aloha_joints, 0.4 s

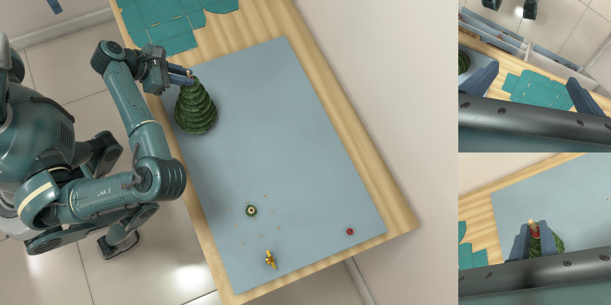R joints 130 30 -98 117 -102 100 104, 463 -137 250, 70 -31 -64, -40 -92 0, 16. L joints 160 45 -110 102 -36 111 -121, 287 209 345, 0 0 -100, 0 100 0, 110. Torso joints 259. Base. Camera 259 -613 1116, 19 27 -94, 82 -58 0
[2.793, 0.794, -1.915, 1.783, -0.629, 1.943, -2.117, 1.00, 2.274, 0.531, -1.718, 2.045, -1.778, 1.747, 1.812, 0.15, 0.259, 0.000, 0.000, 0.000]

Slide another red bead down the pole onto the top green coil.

[2.793, 0.794, -1.915, 1.783, -0.629, 1.943, -2.116, 1.00, 2.269, 0.531, -1.721, 2.050, -1.783, 1.745, 1.819, 0.33, 0.259, 0.000, 0.000, 0.000]
